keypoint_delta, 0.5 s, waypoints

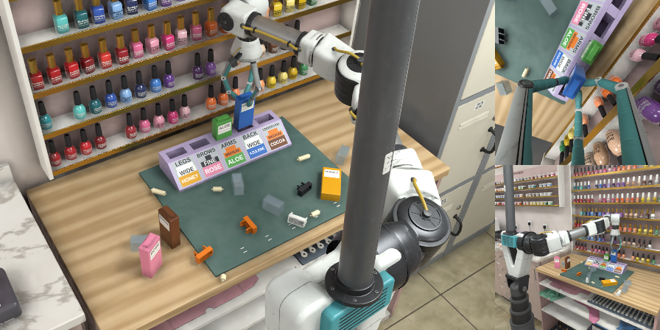R 26 1023 1372, -2 100 2, -56 -2 83, 24, tips 0 -25 199, 12 9 197, -11 10 197. Base. Camera 1192, 2 68 73, 100 -4 0

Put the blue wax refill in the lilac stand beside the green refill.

R500524500492499513508500488t500518495i497488497m504485496 B500500500
